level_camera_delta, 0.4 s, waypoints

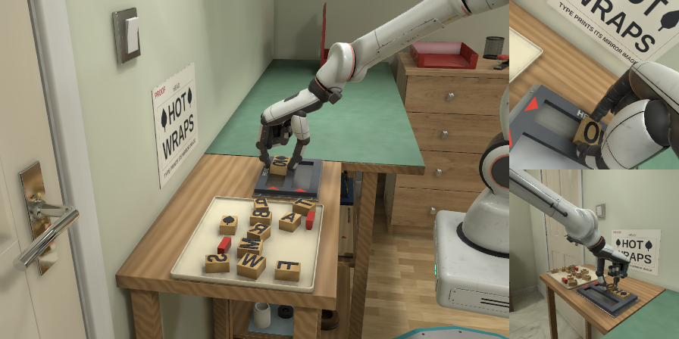R 61 476 1154, -5 100 0, -98 -5 20, 21, tips 22 39 176, 21 97 179, 9 64 89, -14 61 80, -31 59 72. Base. Camera 1320, 0 39 92, 100 1 0

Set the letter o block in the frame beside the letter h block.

R498504502498500489486t500507498i502490498m500500501r500500500l501500500 B500500500
